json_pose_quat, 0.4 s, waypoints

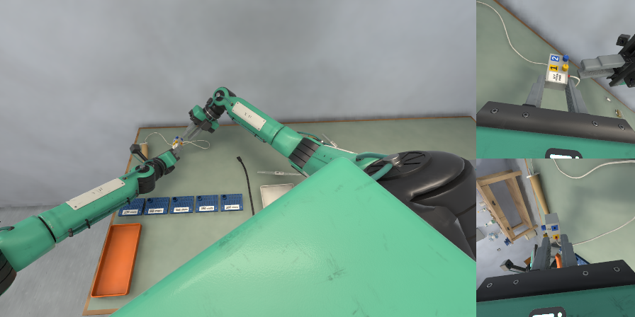R 697 -208 130, 16 77 -62, -29 -56 -78, 17. L 682 -140 103, 58 -70 -41, -44 -70 56, 34. Base. Head -35 54. Camera 117 -43 766, 48 -34 -81, -57 -82 0
{"right": {"position": [0.697, -0.208, 0.130], "rotation": [0.438, -0.883, 0.167, -0.009], "gripper": 0.017}, "left": {"position": [0.682, -0.140, 0.103], "rotation": [0.377, 0.836, -0.087, 0.389], "gripper": 0.034}, "base": [0.000, 0.000, 0.000], "head": [-0.610, 0.942]}

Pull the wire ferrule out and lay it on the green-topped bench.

{"right": {"position": [0.694, -0.209, 0.126], "rotation": [0.474, -0.860, 0.190, -0.024]}, "left": {"rotation": [0.380, 0.835, -0.086, 0.390], "gripper": 0.024}}
